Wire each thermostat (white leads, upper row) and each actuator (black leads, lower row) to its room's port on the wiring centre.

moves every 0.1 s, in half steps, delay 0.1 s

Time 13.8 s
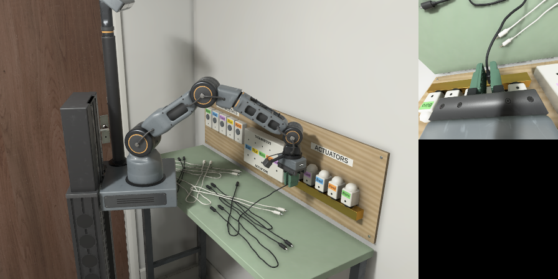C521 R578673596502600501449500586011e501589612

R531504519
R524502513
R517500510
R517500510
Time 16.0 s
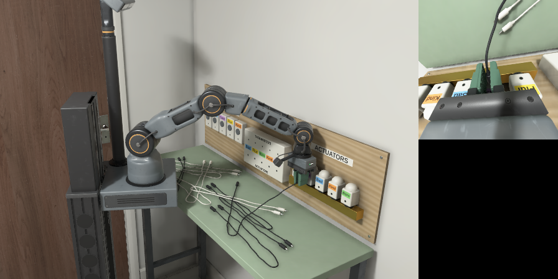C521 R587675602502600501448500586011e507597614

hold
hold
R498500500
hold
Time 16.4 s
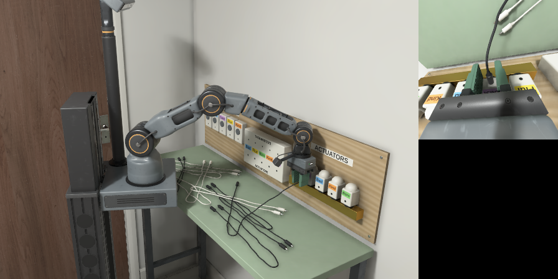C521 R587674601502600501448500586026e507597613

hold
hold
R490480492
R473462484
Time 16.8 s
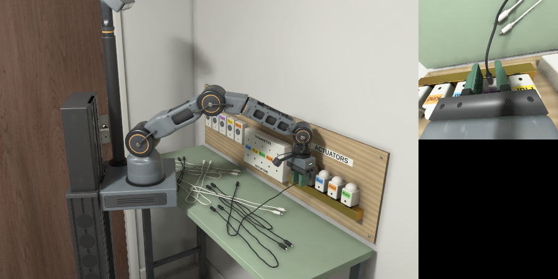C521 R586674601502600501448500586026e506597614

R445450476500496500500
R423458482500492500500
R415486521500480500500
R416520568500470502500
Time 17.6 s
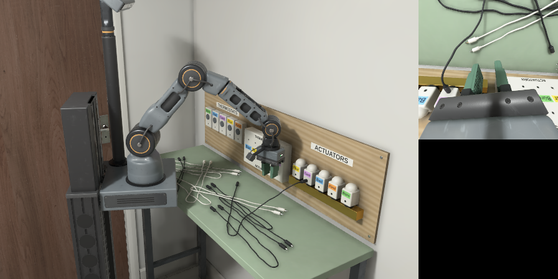C521 R558674618502600502425500566026e489576620

R436550608502462501500
R437550606502462500500
R436550606502462500500
R437548604500464500500
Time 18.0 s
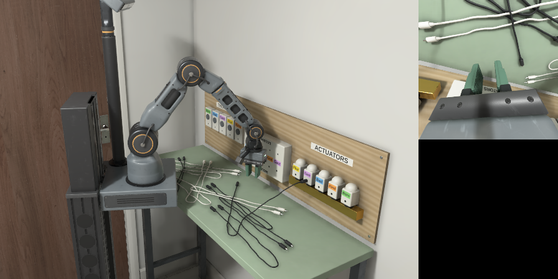C521 R545684640501600503410500543026e486574629

R444544592500468500500
R455536575500472502500
R468524553502480501500
R479516534502488500500
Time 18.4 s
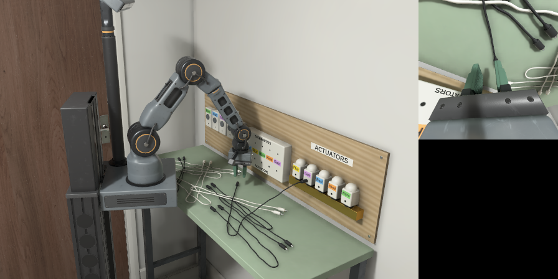C521 R534693658500600503402499522026e485575639

R490508517
hold
hold
hold
hold
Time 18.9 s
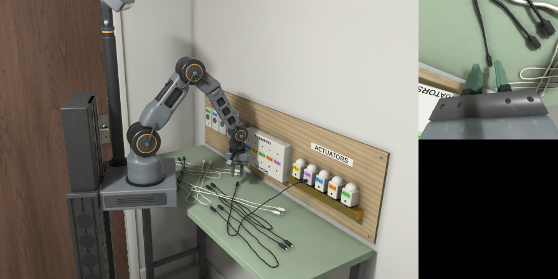C521 R532694661500600503402500519026e485575642

R500518498
R500538498500498500500
R500552500
R500554500
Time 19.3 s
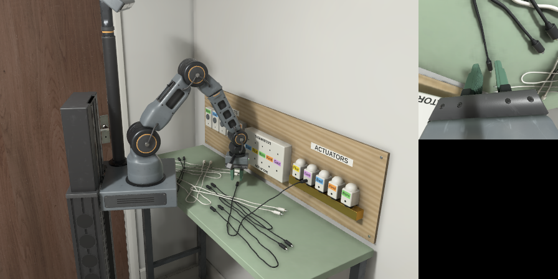C521 R532699661500600503402499518026e488577642

R500546500
R500532500
R500514500
R500504500
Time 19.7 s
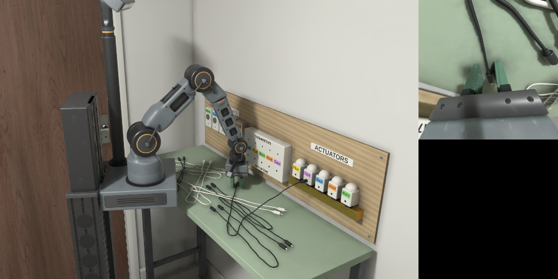C521 R532708661500600503402499518026e493583644

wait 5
R500500500500500500473
hold
hold
hold
hold
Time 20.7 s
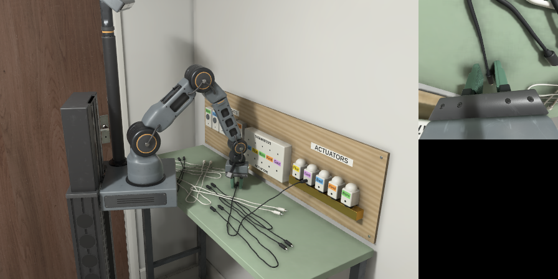C521 R532708661500600503402500518020e494583645

hold
hold
hold
R497490497
R494470493
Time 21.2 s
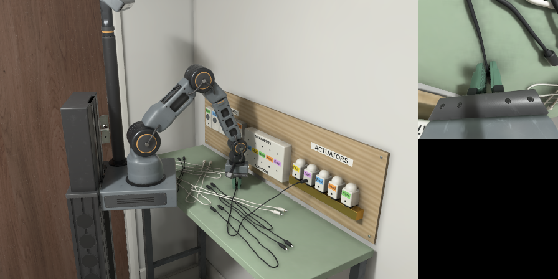C521 R532708661500600503402500518011e494583645

R490448478500504500500
R488432460500512502500
R490432433500524502500
R493442405500538500500
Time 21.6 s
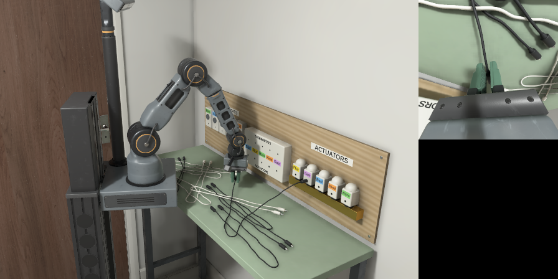C521 R530696655500600504403499524011e487576640

R497452387498546500500
R502458382498552500500
R508464381498554500500
R516470379498556500500
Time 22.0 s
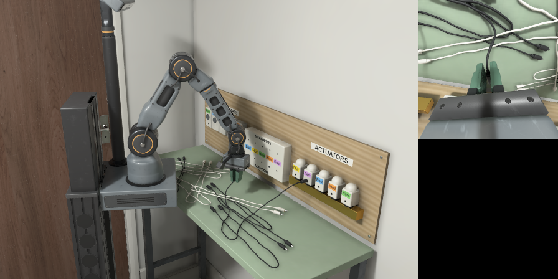C521 R529686632501600503416499555011e479569628

R526476378498558500500
R536482380500562500500
R547492381500562500500
R556498385498562500500
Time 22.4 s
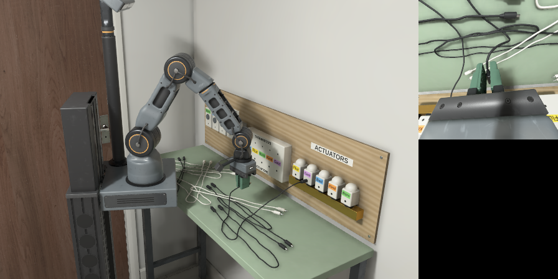C521 R535682607502600503447499585011e477568618

R566506391498564500500
R574512397498564500500
R581520404500560500500
R590526412500558500500
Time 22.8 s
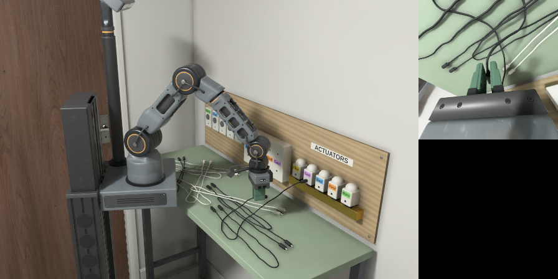C521 R549683585502600501489499599011e486576608

R597536427498554499500
R603546442498548499500
R601554457500542498500
R593558467500536498500
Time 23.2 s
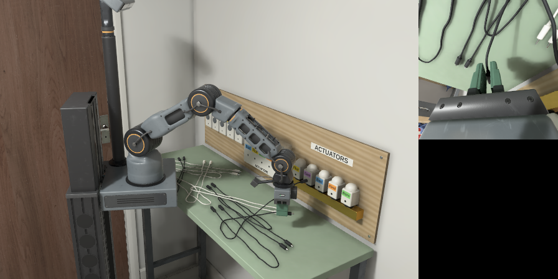C521 R568690571502600500525500597011e500593599

R571562478500526500500
R539564490
R516558498500504498500
R506544501
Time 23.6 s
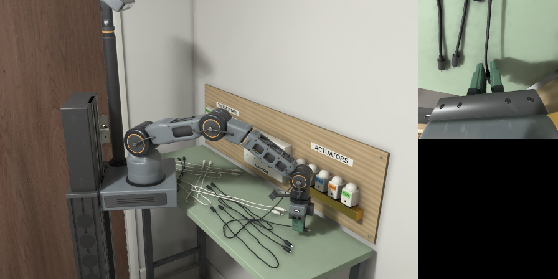C521 R580703567501600500540500592011e509613596

R502528501
R500514502
hold
hold
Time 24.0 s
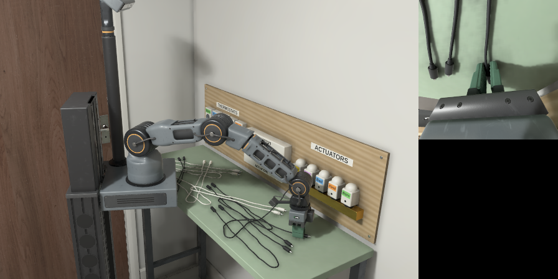C521 R581708567502600499540500592011e510618595

hold
R500500500500500500515
hold
hold
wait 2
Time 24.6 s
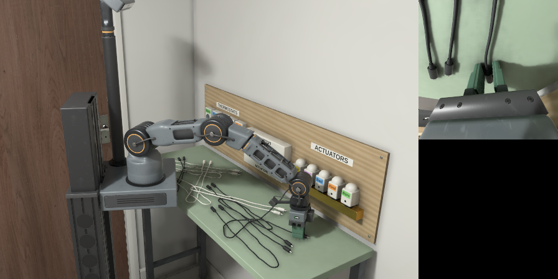C521 R581708567502600499540500592024e510618595

hold
hold
hold
R500476500
R496450499
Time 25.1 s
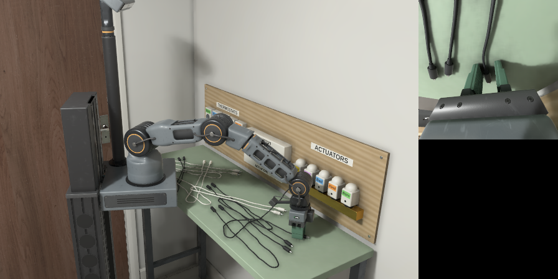C521 R581708567502600499540500592026e510617596

R483420496
R466408494500502500500
R436408491
R409422500500504502500
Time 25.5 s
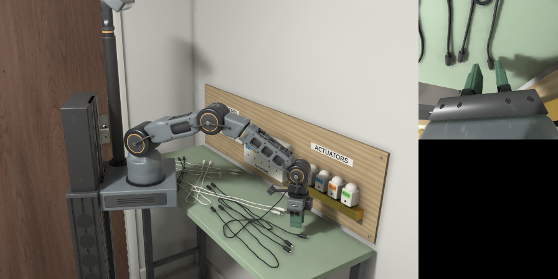C521 R576691566503600499541500591026e503600597

R404450536500508502500
R412476579500512500500
R423494607500514500500
R436502617500514502500
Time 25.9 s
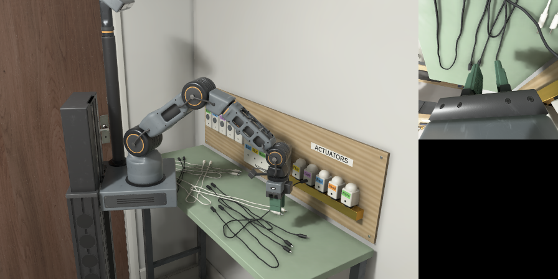C521 R559682573503600499545500589026e493584601

R477524615500512502500
R519544611500508502500
R545554592500504502500
R552548568500502500500
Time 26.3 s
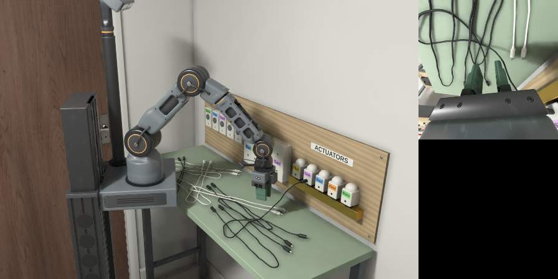C521 R553686596502600498553501585026e491579612

R542534543502502500500
R528522528
R514510513
hold
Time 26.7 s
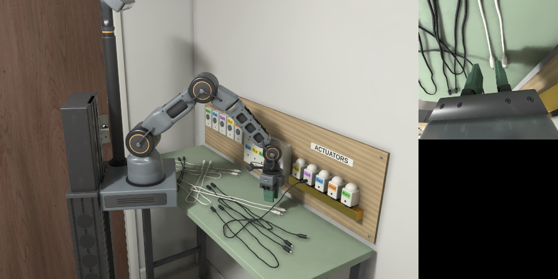C521 R561694607502600498554501584026e499586616

hold
hold
hold
R502518500
R502538500500502500500
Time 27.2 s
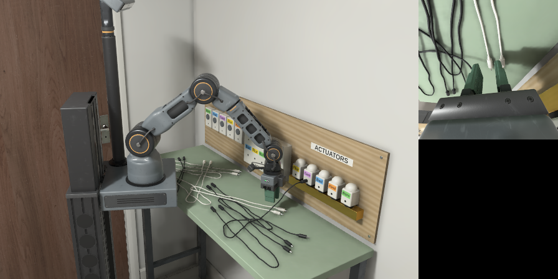C521 R562694607502600499554500584026e499586616

R502554500
R502556500
R500546500
R500532498
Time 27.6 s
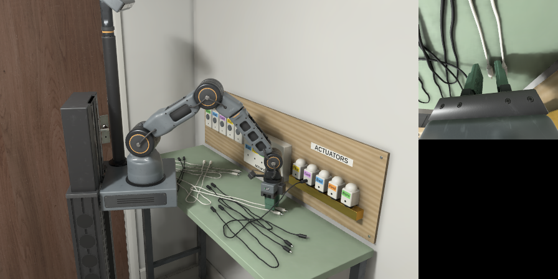C521 R562704607502600499555500584026e504592616

R500514498
R500504500
hold
hold
hold
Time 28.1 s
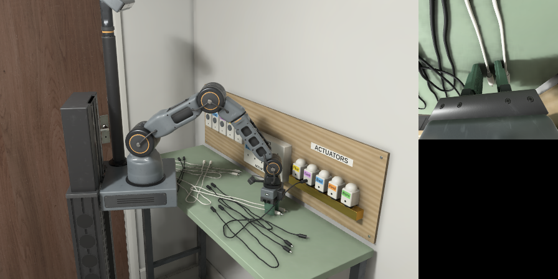C521 R562708607502600499555500584026e506595615

hold
hold
R500500500500500498473
hold
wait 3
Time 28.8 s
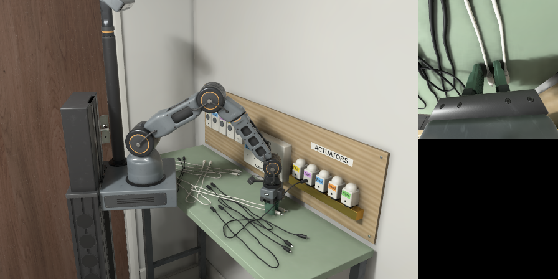C521 R562708607503600498554500584019e505594615

hold
hold
hold
R500488500
R498466500
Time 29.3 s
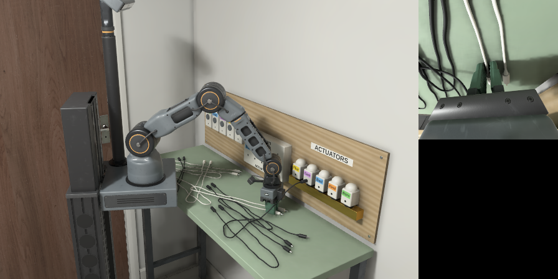C521 R562708607503600498554500584011e505594615

R498436500
R498408500
R499388502
R497376503500500502500
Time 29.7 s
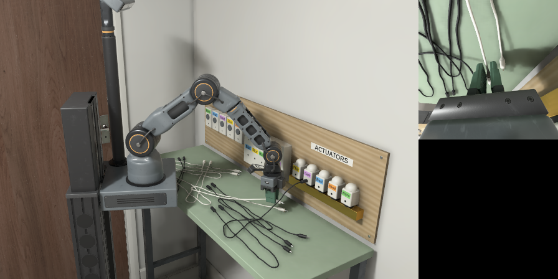C521 R562693607503600498555500584011e500587616

R482382521500494502500
R461402553500486502500
R442430582500480500500
R430452600500474500500
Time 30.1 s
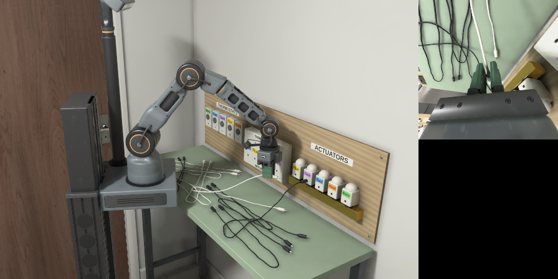C521 R557670614503600499549500587011e487575620

R425464605500472502500
R423466607500472502500
R423468607500472502500
R421468608500472502500
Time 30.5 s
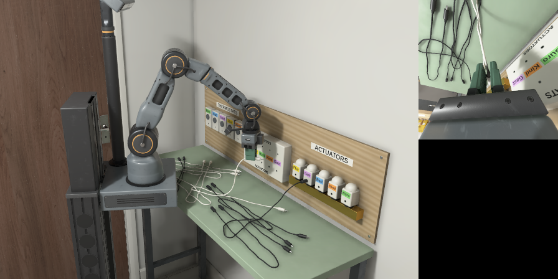C521 R542662636503600499531500595011e472566627

R422470610500472502500
R424472611500472502500
R425478613502472501500
R427484615502470501500
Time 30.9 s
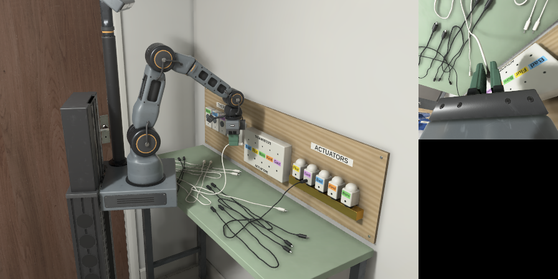C521 R526656658503600498512501599011e459561631

R428490617502470501500
R430498618500472502500
R433504621500472502500
R435510623500470502500
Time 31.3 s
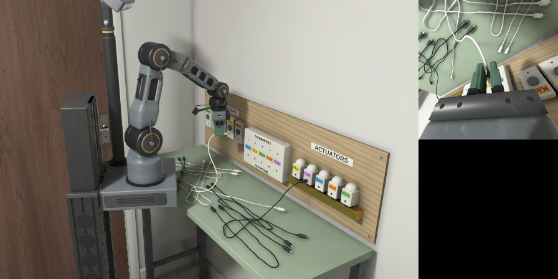C521 R511654682502600499491501600011e454561635

R437514622502470501500
R438516624502472500500
R438518624502472500500
R438518624502472501500
